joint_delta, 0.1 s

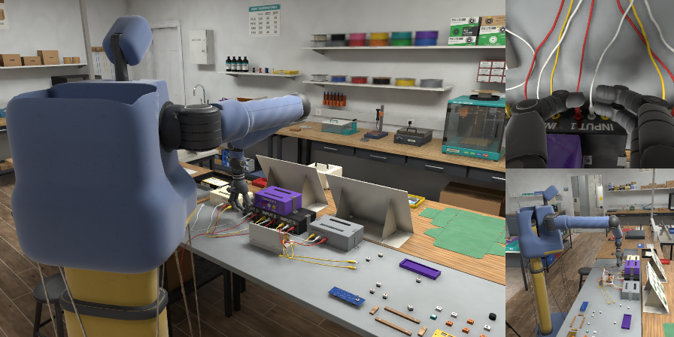R joints 92 30 -121 94 -63 -3 99, 772 -199 69, 0 -7 -100, 58 81 -6, 14, tips 0 -19 159, 15 18 160, -15 18 160. Torso joints 905. Base. Camera -1071 -642 890, 93 19 -30, 20 -98 -1

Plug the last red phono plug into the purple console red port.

R498527515525522502499499t500500500i500500500m500500500 B500500500
